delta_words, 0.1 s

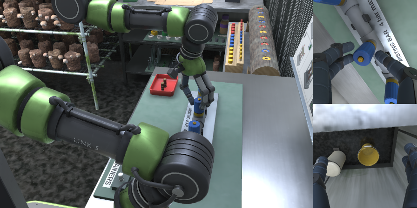R -42 529 294, 0 100 0, 98 0 -21, 126, tips 0 -75 146, 12 74 147, -12 74 147. L 102 502 708, 19 95 -25, -57 31 76, 36, tips 0 27 145, 12 -26 147, -12 -26 147. Base. Camera 617, -2 58 81, 100 4 0

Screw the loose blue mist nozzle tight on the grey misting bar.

R right 0 L right 0 ccw 38 open 1t500500500i500500500m500500500 B500500500
